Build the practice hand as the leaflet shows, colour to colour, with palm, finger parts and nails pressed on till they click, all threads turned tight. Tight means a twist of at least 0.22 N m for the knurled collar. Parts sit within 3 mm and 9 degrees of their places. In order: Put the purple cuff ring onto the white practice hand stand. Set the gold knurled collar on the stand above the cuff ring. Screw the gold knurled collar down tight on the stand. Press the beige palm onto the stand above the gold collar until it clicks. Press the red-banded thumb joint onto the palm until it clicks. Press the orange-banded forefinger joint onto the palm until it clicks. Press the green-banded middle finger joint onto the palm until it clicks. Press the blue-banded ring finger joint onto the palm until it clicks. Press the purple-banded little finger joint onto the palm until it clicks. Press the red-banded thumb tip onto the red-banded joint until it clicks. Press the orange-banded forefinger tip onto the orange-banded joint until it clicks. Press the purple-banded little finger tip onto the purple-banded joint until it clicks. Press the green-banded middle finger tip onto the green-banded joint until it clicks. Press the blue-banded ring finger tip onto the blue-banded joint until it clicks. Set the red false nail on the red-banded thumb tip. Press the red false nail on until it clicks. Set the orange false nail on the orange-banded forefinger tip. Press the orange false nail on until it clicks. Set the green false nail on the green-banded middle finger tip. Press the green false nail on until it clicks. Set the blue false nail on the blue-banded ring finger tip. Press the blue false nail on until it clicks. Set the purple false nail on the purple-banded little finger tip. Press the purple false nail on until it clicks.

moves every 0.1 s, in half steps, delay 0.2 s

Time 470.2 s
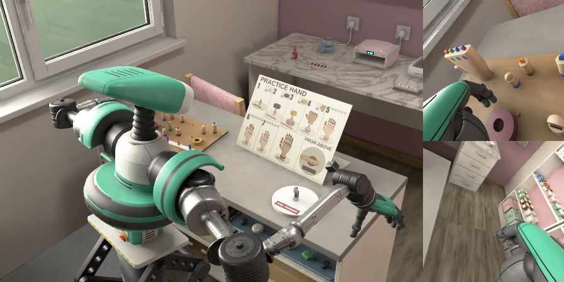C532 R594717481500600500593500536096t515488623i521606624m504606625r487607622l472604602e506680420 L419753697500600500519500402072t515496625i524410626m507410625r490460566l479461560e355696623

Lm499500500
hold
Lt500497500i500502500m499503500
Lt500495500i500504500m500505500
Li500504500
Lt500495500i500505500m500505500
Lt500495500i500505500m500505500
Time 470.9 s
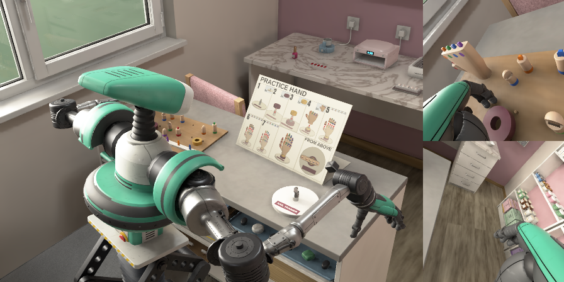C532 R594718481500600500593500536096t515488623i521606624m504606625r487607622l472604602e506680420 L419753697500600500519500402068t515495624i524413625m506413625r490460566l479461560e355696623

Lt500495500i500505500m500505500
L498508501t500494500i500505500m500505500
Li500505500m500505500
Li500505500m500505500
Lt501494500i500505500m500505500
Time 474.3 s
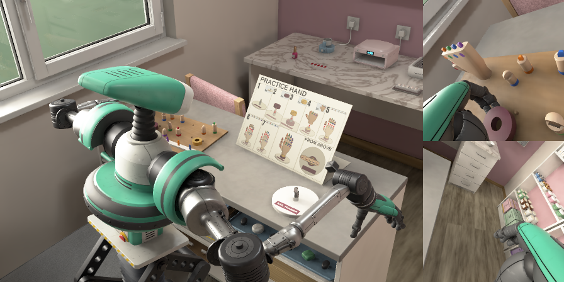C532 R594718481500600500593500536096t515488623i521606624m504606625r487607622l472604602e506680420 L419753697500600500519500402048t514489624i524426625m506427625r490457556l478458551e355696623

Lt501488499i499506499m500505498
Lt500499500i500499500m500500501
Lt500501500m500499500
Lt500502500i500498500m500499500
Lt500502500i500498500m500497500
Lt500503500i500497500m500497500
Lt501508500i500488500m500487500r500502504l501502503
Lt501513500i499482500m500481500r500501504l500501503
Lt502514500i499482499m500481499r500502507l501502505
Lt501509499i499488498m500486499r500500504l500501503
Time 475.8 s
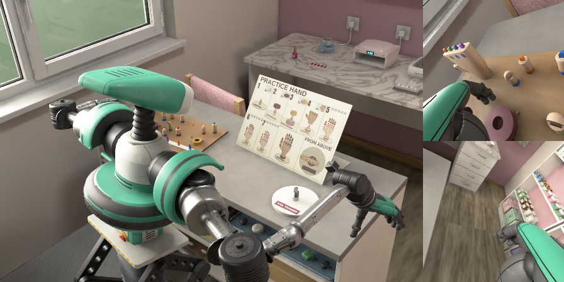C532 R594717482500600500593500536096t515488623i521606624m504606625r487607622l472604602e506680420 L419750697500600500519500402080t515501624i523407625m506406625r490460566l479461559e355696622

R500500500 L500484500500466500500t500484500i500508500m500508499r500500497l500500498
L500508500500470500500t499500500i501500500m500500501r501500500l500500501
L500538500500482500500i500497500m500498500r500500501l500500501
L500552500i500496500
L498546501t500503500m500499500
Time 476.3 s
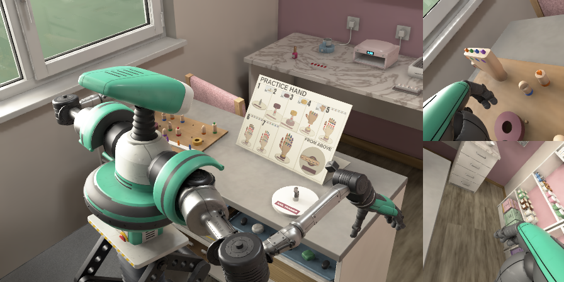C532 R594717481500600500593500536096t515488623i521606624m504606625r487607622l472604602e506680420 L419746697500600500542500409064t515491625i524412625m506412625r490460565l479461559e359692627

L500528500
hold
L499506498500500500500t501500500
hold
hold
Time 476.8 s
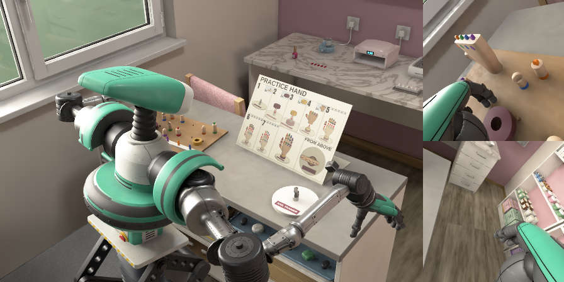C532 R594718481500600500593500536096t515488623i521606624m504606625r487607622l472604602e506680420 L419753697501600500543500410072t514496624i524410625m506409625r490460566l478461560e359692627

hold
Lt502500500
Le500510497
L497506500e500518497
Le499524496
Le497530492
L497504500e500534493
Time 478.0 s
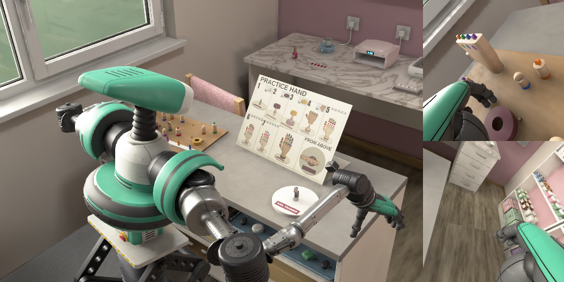C532 R594717481500600500593500536096t515488623i521606624m504606625r487607622l472604602e506680420 L418754697500600500544500410073t516498624i524410625m506410625r490460566l478461560e360706624

L502508499t499494500i500505500m501505500
L502510499t499493500
Li500505500m500505500
Lt500493500i500505500m500505500
Li500505500m500505500
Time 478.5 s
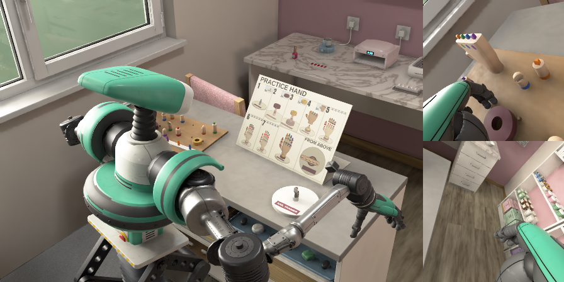C532 R594718481500600500593500536096t515488623i521606624m504606625r487607622l472604602e506680420 L419754697501600500544500410067t515496624i524415625m507414625r490460566l478461560e362714622

Lt500493501i500505500m500505500
Lt500492501i500505500m500505500
Li500505500m500505500
L498512501t500494500i500505500m500505500
Li500505500m500505500
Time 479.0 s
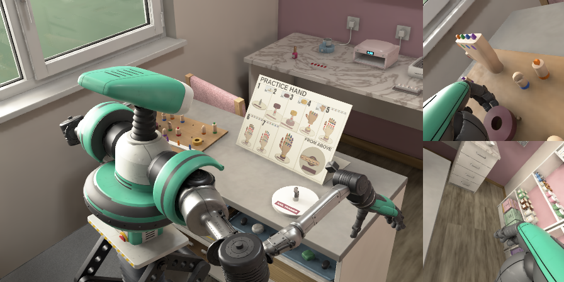C532 R594718481500600500593500536096t515488623i521606624m504606625r487607622l472604602e506680420 L419754697501600500544500410058t515495624i524422625m507421625r490460566l478461560e362714623

Li500505500m500505500
Lt501493500i500505500m500505500
Li500506500m500505500
Lt500497500i500506500m499500500
Li500507500m500499500
L499510498t500493500i500504499m500502499
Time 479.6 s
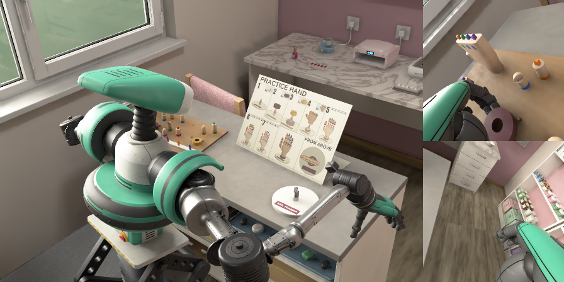C532 R594718481500600500593500536096t515488623i521606624m504606625r487607622l472604602e506680420 L419754697501600501544501410052t515495624i524428626m506428626r490460566l478461560e362714622

L499500498t501484500i499507498m500507498r500500498l500500498
L500484497497502500500t501476499i498511497m500510497r500500497l501500497e498488504
L506456495t501474498i498512497m500511497r500500497
L515434487500504500500i499513497r500500497l501499497
L539440462500510500500m499512496r500500497
L565460436498518501500r500500497l500500498
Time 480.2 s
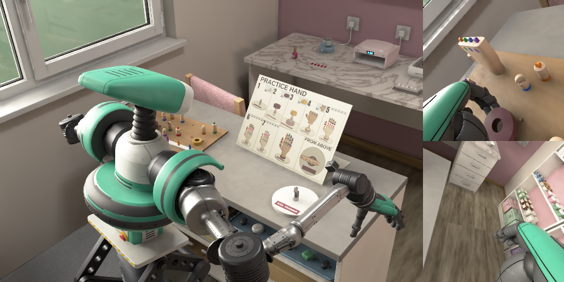C532 R594717482500600500593500536096t515488623i521606624m504606625r487607622l472604602e506680420 L419748697501600500543500410049t515493624i524429626m507430625r490460563l479461557e362711624

L580476423498522501500r500500497l500500498e507478517
L583480420500522500500e511470522
L582484419499522498500i498512497m500511497r500499497l500499498e519468526
L580482420499522498500e526480526
L580484420497520500500
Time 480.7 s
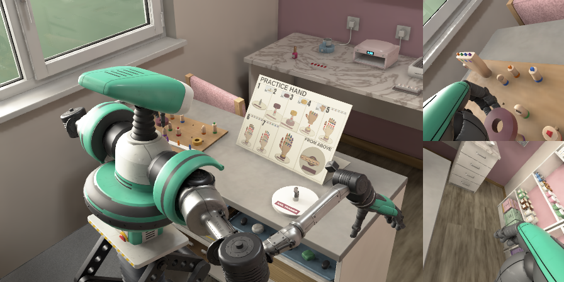C532 R594717481500600500593500536096t515488623i521606624m504606625r487607622l472604602e506680420 L437739679500600501528501404049t515493624i525429626m506430625r490460559l479460553e364705628

L583482420497522500500r500499499l500499498
L586484418499522498500e569538524
L585484419499522498500e571518527
L583484420499522498500r499498499e575504529
L583486420497522500500e577486531
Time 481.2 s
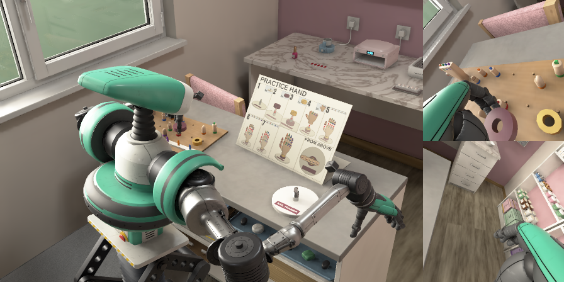C532 R594717481500600500593500536096t515488623i521606624m504606625r487607622l472604602e506680420 L458735658500600500508500400049t515493624i524429626m506430625r490458556l478458551e380710635

L583488420499522498500e578464533
L583488420499522498500e581456530
L583492420499522498500e588462523
L586492421497522500500e594466514
L586494421497522500500e593466507
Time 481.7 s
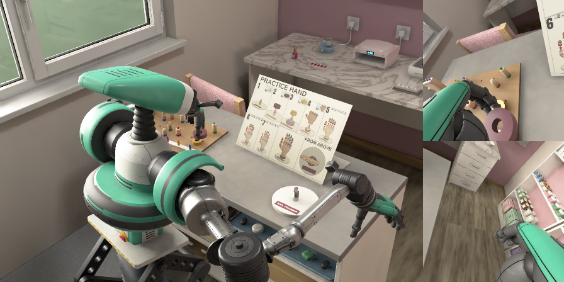C532 R594718481500600500593500536096t515488623i521606624m504606625r487607622l472604602e506681420 L480731637500600501488501401049t515493624i524429626m506430625r489457556l478458551e402703642

L585494419499522498500e594458501
L583496420499522498500e594450494
L583496420499524498500e591444486
L584496422499524498500e590438477
L584498422499522498500e588446469
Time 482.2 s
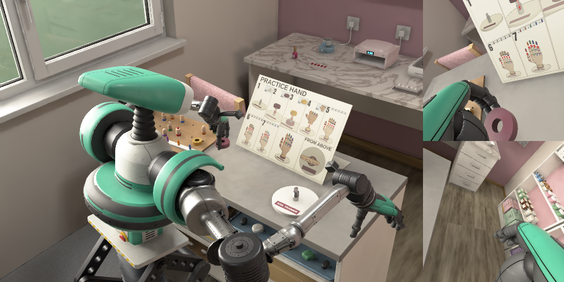C532 R594718481500600500593500536096t515488623i521606624m504606625r487607622l472604602e506680420 L501730616500600500469500405049t515493624i524429626m506430625r489457556l478458551e427692641

L583500420499522498500e588470459
L585502419499522498500e583490455
L585504419499524498500e580500450
L586504421500524497500e576502445
L586502421500522497500e573502437
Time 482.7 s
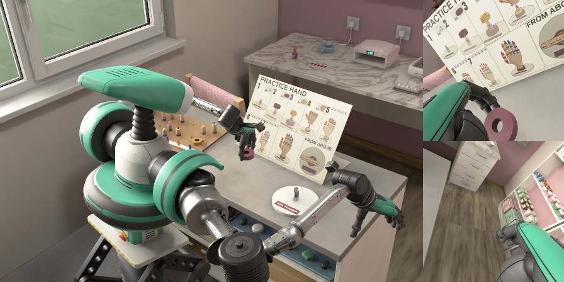C532 R594718481500600500593500536096t515488623i521606624m504606625r487607622l472604602e506680420 L523730594499600500450500413049t515493624i524429626m506430625r489457556l478458551e449684630

L585502419499522498500e566502435
L585502419499524498500e561502431
L583506420499524498500e558504426
L579506426500520497500e551504427
L571510434500518497500e541506431
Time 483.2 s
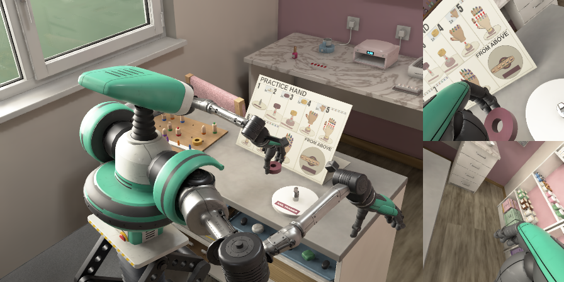C532 R594718481500600500593500536096t515488623i521606624m504606625r487607622l472604602e506680420 L544731573499600500433500425049t515493624i524429626m506430625r489457556l478458551e467684612

L546520457499512498500
L520530483499506498500e509526481
L502526499e498528501
hold
L498500501499500498500
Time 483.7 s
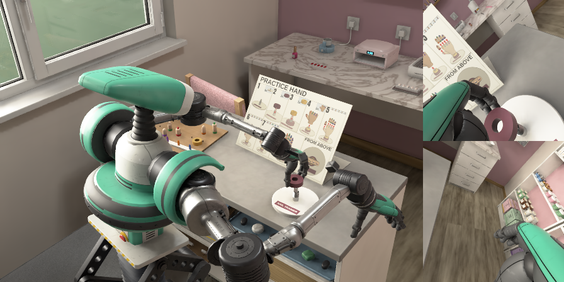C532 R594718481500600500593500536096t515488623i521606624m504606625r487607622l472604602e506680420 L556737561499600501426500433049t515493624i524429626m506430625r489457556l478458551e473688602

hold
L502500499
L505504494
L509508489
L507516490
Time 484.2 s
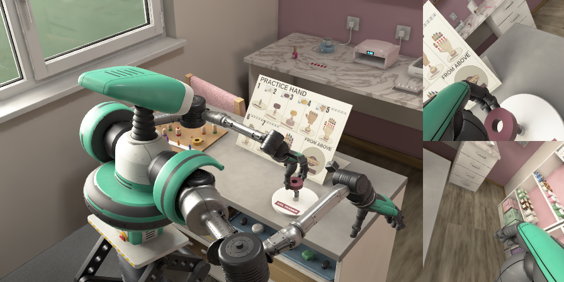C532 R594718481500600500593500536096t515488623i521606624m504606625r487607622l472604602e506680420 L556737561500600500426500433049t515493624i524429626m506430625r489457556l478458551e473689602

L504524495
L500530500
L498532501
L498536501
L500540500
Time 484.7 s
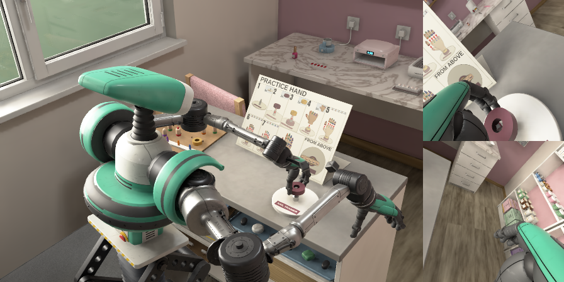C532 R594718481500600500593500536096t515488623i521606624m504606625r487607622l472604602e506680420 L558743560500600500426500433049t515493624i524429626m506430625r489457556l478458551e473692600

L499536498e498528497
L499524498e496528498
L498512501
L500504500
hold
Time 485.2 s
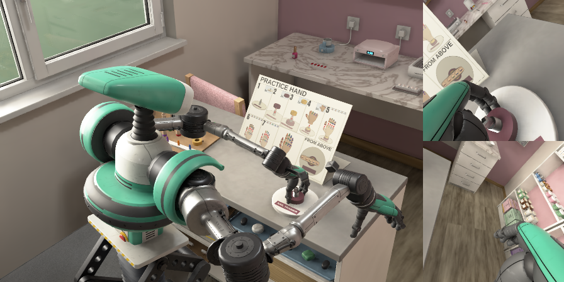C532 R594718481500600500593500536096t515488623i521606624m504606625r487607622l472604602e506680420 L558751559500600500426500433049t515493624i524429626m506430625r489457556l478458551e473698599

hold
Lt501480498i498509498m500509497
Lt500492500i499504499m500503499
Lt500501500i500499500m500499500
Lt500501500m500499500
Lt500502500i500499500m500499500
Lt500502500i500498500m500498500
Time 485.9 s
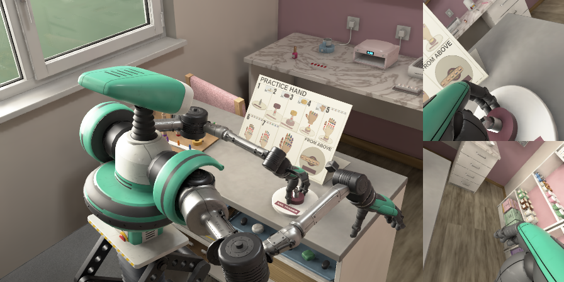C532 R594718481500600500593500536096t515488623i521606624m504606625r487607622l472604602e506680420 L558751560500600500426500433052t515495624i524427626m506428626r489457556l478458551e473698599

Lt500505500i500494500m500494500r500501501l500500501
Lt500511499i500482499m500481499r500502504l500502504
Lt500512499m500484499r500501503l501503504
Lt501510499i500491499r500501506l501501504
L498498501t501505500i500499500m500495500l501500502
L497478502t500493501m500498501r500501506l501500505
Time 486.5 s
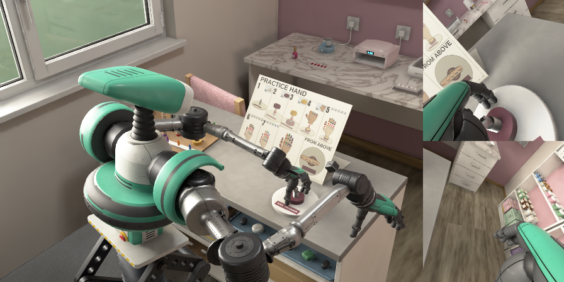C532 R594718481500600500593500536096t515488623i521606624m504606625r487607622l472604602e506680420 L558752559500600500426500433080t515506624i524410625m506411625r490459560l478461555e473698599

L493454507500502500500m500500501
L472450530500512500500
L448460557501522502500t500495500m500501500
L430474577500530503500i499502500m500502499e427488611
L421484586498532501500t500488500i499506500m500507499r500500498l500500498e410490611
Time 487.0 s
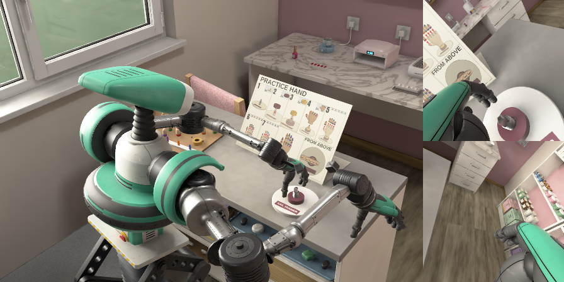C532 R594718481500600500593500536096t515488623i521606624m504606625r487607622l472604602e506680420 L552743565500600500421501439073t515498625i524411625m506410626r490459566l479461560e468695609

L420488587498534501500t500499500i500500501m500501500r501500500l500501500e397494604
L420488587500534503500m500498501e391494591
L419490586500534503500i500497500r500500501l500500501e384494579
L420492587500534503500m500498500
L420492587498534501500
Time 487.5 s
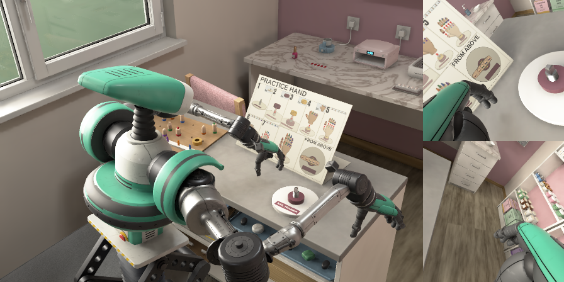C532 R594718481500600500593500536096t515488623i521606624m504606625r487607622l472604602e506680420 L533739588501600500406501465069t515495625i524411626m506411626r491460566l479461559e442693635

L420496587498534501500
L420498587498534501500
L420500587500532503500
L422500586500532503500e386486503
L422502586498532501500
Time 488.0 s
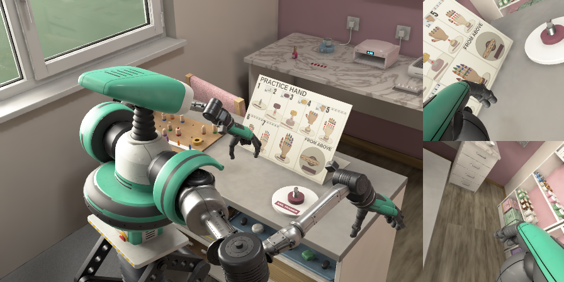C532 R594717481500600500593500536096t515488623i521606624m504606625r487607622l472604602e506680420 L513738611501600500400501494070t515496625i523411625m506410625r490460566l478461560e409692644

L421504589498534501500
L421510589500534503500
L421510589501534502500
L420512587501532502500
L422512586501532502500
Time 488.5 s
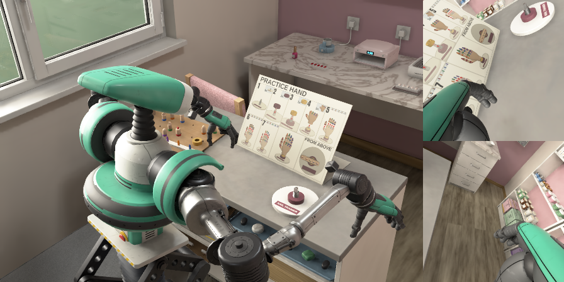C532 R594718481500600500593500536096t515488623i521606624m504606625r487607622l472604602e506680420 L493740634500600500403500524070t515496625i523411625m506410625r490460566l478461560e385690641

L422512586500534503500
L422514586498534501500
L424520582498532501500
L444536560501524502500
L469554532501514502500
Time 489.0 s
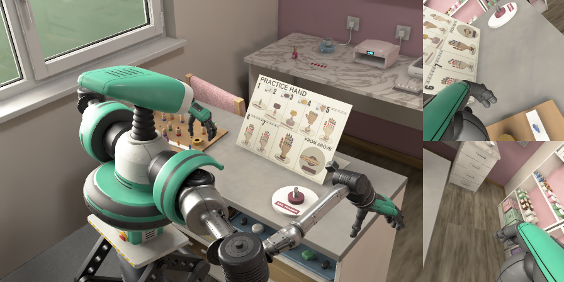C532 R594717481500600500593500536096t515488623i521606624m504606625r487607622l472604602e506680420 L473743656501600499414501551070t515496625i523411625m506410625r490460566l478461560e377690638

L488556511501506502500
L498542504501502502500
L500522500
hold
L498514501i500499500
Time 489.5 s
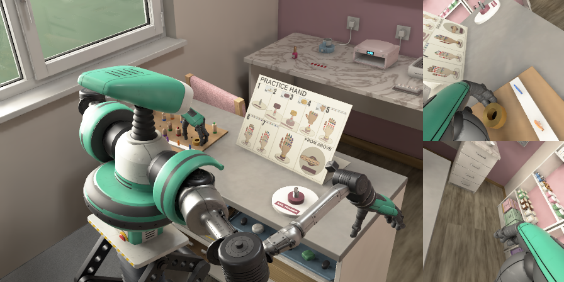C532 R594717481500600500593500536096t515488623i521606624m504606625r487607622l472604602e506680420 L470752661501600499418502557070t515496625i523411625m507411625r490460566l478461560e378693638

hold
L498512501t500498500i501502500m500502501
L498492501t500495500i500504500m500505501
L500468500
L504458499501488502500t500497500m500502500
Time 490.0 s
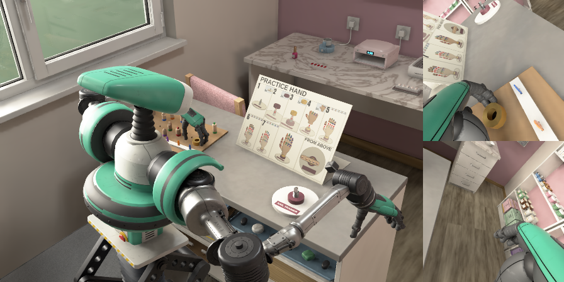C532 R594718481500600500593500536096t515488623i521606624m504606625r487607622l472604602e506680420 L469752661501600499418501557067t515494625i524413625m507412625r490460566l478461560e378693638

L503464498500472500500t500489500i500506500m500505499r500500498l501500498
L505478496500464500500t500499500i500501500m500500499r500501500l501500500
L505488496502460499500
L506496498502460499500m500498500r500500501l500500501
L506498498500460500500
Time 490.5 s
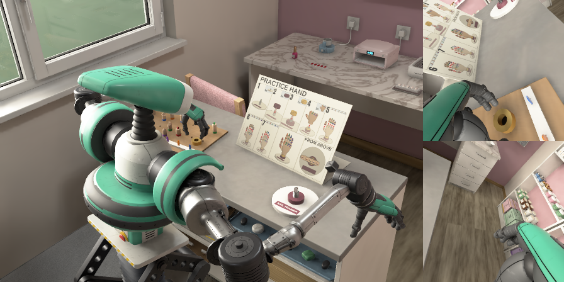C532 R594717481500600500593500536096t515488623i521606624m504606625r487607622l472604602e506680420 L470745660500600500407500536057t515488625i524417625m507416625r490460566l479461559e373690636

L506496498500460500500t500501500
L505496496502460499500
L505496496502460499500
L506496495500460500500
L506496498500460500500
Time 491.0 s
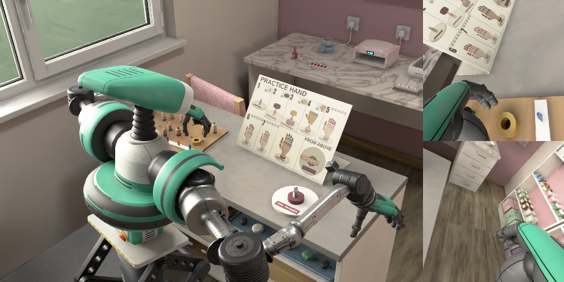C532 R594717481500600500593500536096t515488623i521606624m504606625r487607622l472604602e506680420 L472744660500600500400500500060t515490625i524416625m507415625r490460566l479461560e368688634

L506498498499460498500
L505502496499460498500
L505508496500462500500
L505526496500472500500
L503546498500484500500
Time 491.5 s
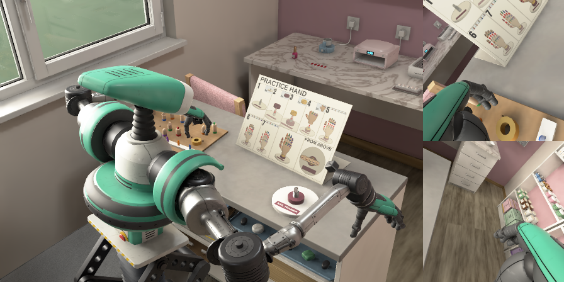C532 R594717481500600500593500536096t515488623i521606624m504606625r487607622l472604602e506680420 L473745659500600500406500465060t515490625i524416625m507415625r490460566l479461560e367688633

L500550497
L498540501
L498522501
L497516500501500502500
Li500499500
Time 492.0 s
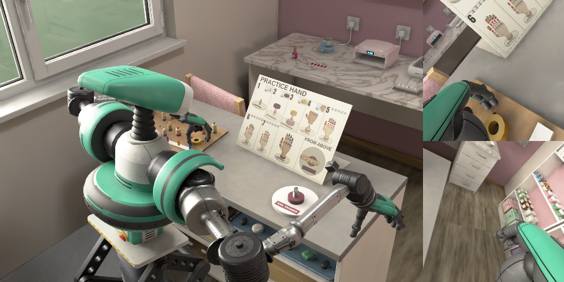C532 R594717481500600500593500536096t515488623i521606624m504606625r487607622l472604602e506680420 L474753659500600500409500458060t515491624i524417625m507416625r490460566l479461560e369690634

Li500498500
L496516501
L490516503
L484516504
L485516506m499500501
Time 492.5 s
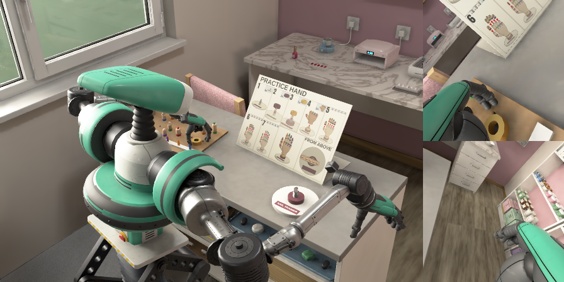C532 R594718481500600500593500536096t515488623i521606624m504606625r487607622l472604602e506680420 L474753659500600500409500458060t515490624i524416625m507415625r490460566l479461560e368689634

Lt498502500i500500501
Lt497503500
Lt496504500
L492518503t496499500i500501500m500502500
Lt497496500i500503500m500505500
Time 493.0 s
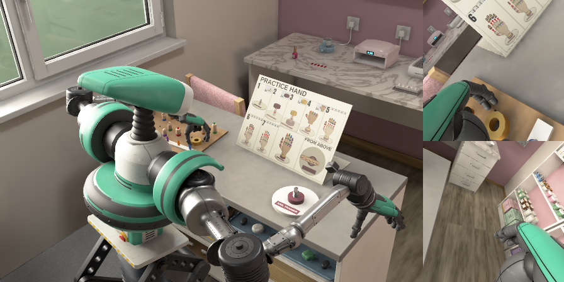C532 R594718481500600500593500536096t515488623i521606624m504606625r487607622l472604602e506680420 L473753659501600500409501458059t517488624i524414626m506415625r490460566l479461560e367689633

hold
Lt498496500m500505500
Lm500505500
Lm500505500
Lt497500500i499499500m500505500
Lm500505500
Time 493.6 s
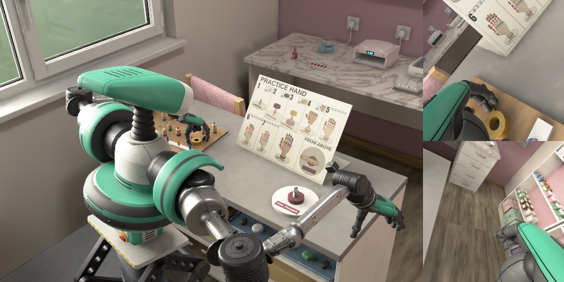C532 R594718481500600500593500536096t515488623i521606624m504606625r487607622l472604602e506680420 L472753659501600500409501458055t518487624i525414626m506421625r490460566l479461560e367689633

Lm500505500
Lm500505500
Lm500505500
Lm500505500
Lm500505500
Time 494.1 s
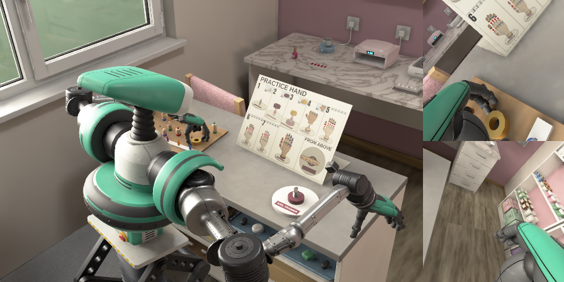C532 R594718481500600500593500536096t515488623i521606624m504606625r487607622l472604602e506680420 L472753659501600500409501458051t517487624i524414626m506428625r490460566l479461560e367689633

Lm500505500
Lm500505500
Lm500505500
Lt498490500i499503500m500504499r500500499l500500499
Lt499479497i499509500m500507497r500500497l500500498
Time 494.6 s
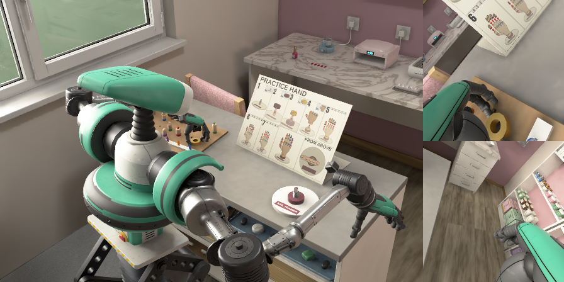C532 R594718481500600500593500536096t515488623i521606624m504606625r487607622l472604602e506680420 L472753659501600500409501458049t517487624i524414626m506434625r490460566l479461560e367689633

Lt500469494i499514499m500511495l501500497
Lr500500497
L495516504t500471493i499514498m499518493r500500497l501499497
L497504502498500501500t499471492i499508499m499521492r500500497
L500490500t499470492m499522491r500500497l500500498
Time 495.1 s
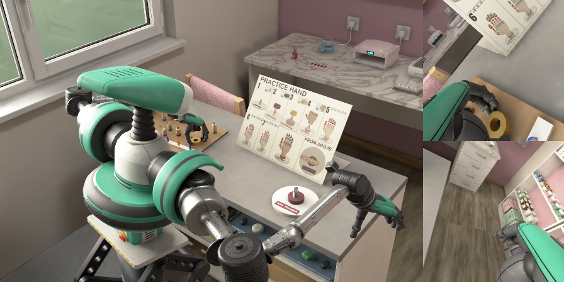C532 R594717481500600500593500536096t515488623i521606624m504606625r487607622l472604602e506680420 L472753660501600500409501458039t518482624i524422625m507433625r490460563l479461556e367689633

L509470489497498500500i499501500m499520493r500500497l500500498
L525454472499496498500m499525489l500500498
L546456447500494500500
L565468426500492500500t498474493m499525489r500499498l500499498
L575474416500492500500i501500500m496523490
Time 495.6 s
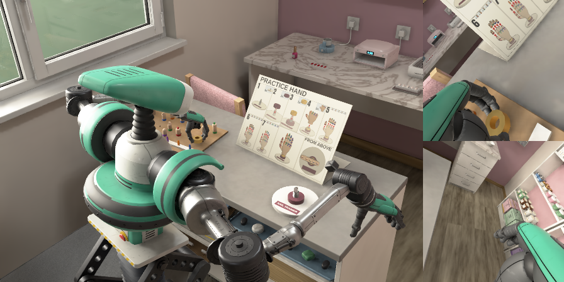C532 R594717482500600500593500536096t515488623i521606624m504606625r487607622l472604602e506680420 L475746656501600499410500457035t519479624i523428625m508431627r490460558l479460553e369689635

L577476415500492500500
L574476415500490500500t497476493i500505499m498526488r499498499l500499499e588520530
L574476415500490500500e599518528
L574478415500492500500e608518521
L576482413500492500500e615518513
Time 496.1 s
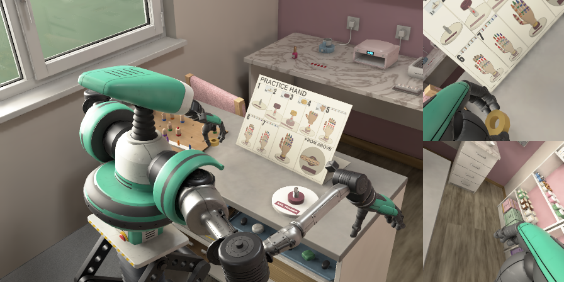C532 R594717481500600500593500536096t515488623i521606624m504606625r487607622l472604602e506680420 L493740634500600499414500449033t519478624i523429624m503431627r490458556l478459551e390695642

L576482413500490500500t496475493r500499500e623512503
L574484415500490500500e623510493
L574486415502490499500e623506483
L574486415502492499500
L574490415500492500500
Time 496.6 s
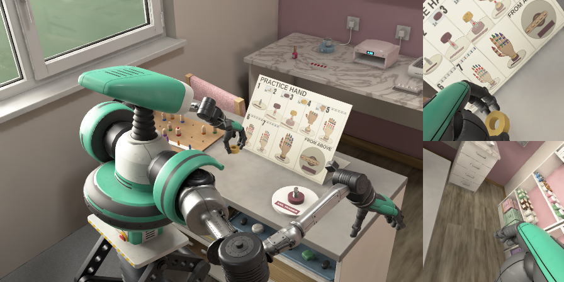C532 R594717481500600500593500536096t515488623i521606624m504606625r487607622l472604602e506680420 L512735612500600499418499442033t519479624i523430624m503432627r490457556l478458551e421698642

L574492415500490500500
L575494412502490499500t495475493i499502500m502526488e608498442
L575496412500490497500e601490435
L574496415500490497500e593490428
L574498415502492499500e588492420
